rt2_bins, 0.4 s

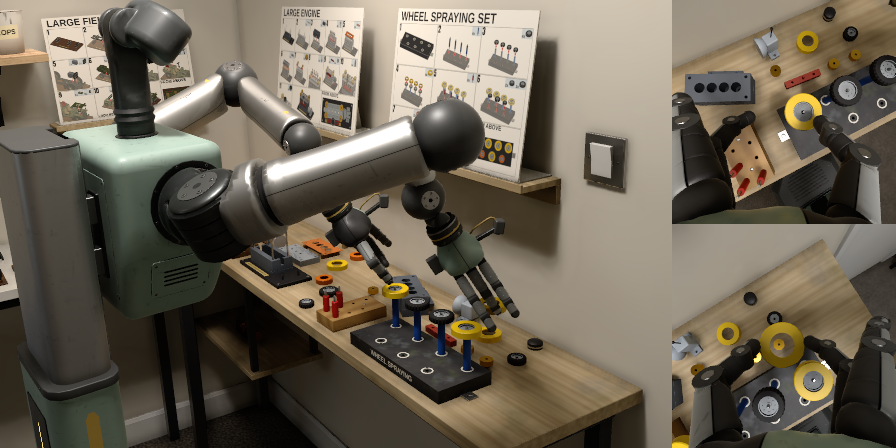R 567 -298 142, 43 -27 -86, -51 -86 1, 49, tips 0 -37 145, 23 94 136, 0 31 147, -23 91 138. L 519 -47 143, 47 -30 -83, -55 -83 -1, 68, tips 0 44 145, 23 -99 133, 0 -41 147, -23 -98 134. Base. Camera -371 -1229 718, 52 80 -31, 83 -56 -5

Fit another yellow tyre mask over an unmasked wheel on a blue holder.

0 89 176 136 129 129 89 184 128 128 128 128 128 128 128 128 128 128 128 128 131 196 132 139 145 167 118 128 128 128 128 128 128 128 128 128 128 127 127 128 128 128
